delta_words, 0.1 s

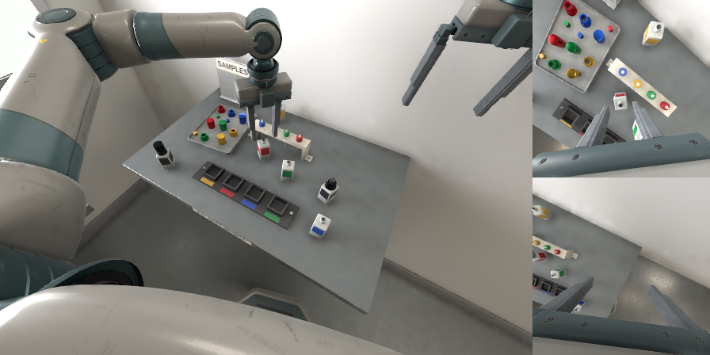R 364 268 379, 0 100 0, 97 0 -25, 128. L -7 436 470, 0 100 0, 96 0 27, 53. Base. Camera 536, 0 81 58, 100 0 0

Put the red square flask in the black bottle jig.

R right 0 tipaway 0 L left 1 down 2 B500500500
